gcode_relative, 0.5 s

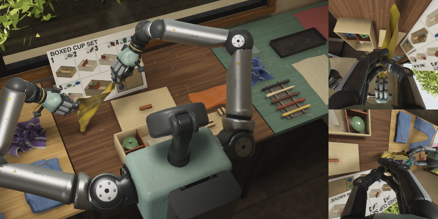R 541 19 328, -9 52 -85, -13 84 53, 0, tips 0 -5 144, 23 -3 145, 0 11 150, -23 -3 145. L 532 212 264, 0 -72 -70, 100 0 0, 0, tips 0 6 145, 23 4 145, 0 -8 149, -23 0 145. Base. Camera -525 382 1554, 55 -30 -78, -42 -91 5

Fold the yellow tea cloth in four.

T1 G91 G1 X0.1 Y-0.3 Z-0.2
T2 G91 G1 X0.8 Y0.7 Z1.4 A0.6 B-0.1 C0.1 S0.0
